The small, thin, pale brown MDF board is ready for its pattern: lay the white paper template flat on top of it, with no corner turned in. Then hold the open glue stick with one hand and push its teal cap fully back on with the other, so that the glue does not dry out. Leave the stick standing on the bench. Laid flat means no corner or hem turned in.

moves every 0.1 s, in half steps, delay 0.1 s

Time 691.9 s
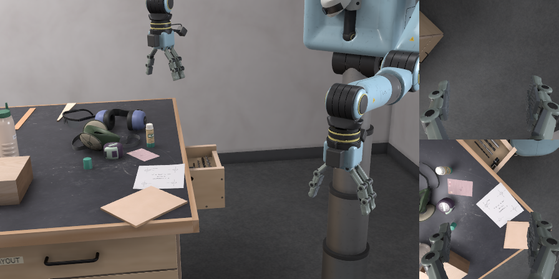C520 R459602661500600501578500438104e486492714 L563638507500600501578500437104e613580568

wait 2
R496498501498498502500 L500498500
R488498502495496503500
R479496503493494505500
R469494504491494507500
R461494506489490508500
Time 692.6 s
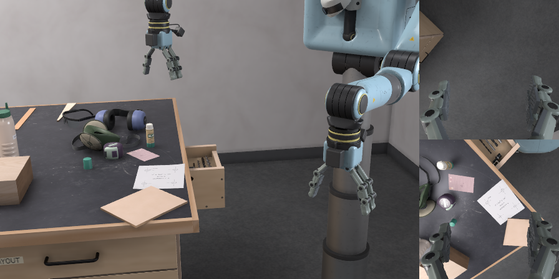C520 R456601661498600497580500440104e486493716 L563638507500600501578501437104e613579568

R454496507486488510500
R448496511484486512500
R441498514482486515500
R437500517481484517500
R437506519483484522500
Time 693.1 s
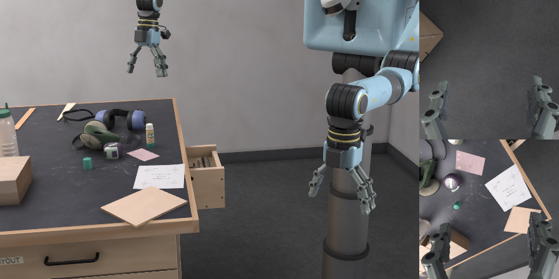C520 R443601663489598483586501450104e486502729 L563638507500600501578501437104e613579568

R434512521482484524500
R437520519482484524500
R439528519484482524500
R443538518488482527500e524616540
R450548513488484527500e528636530
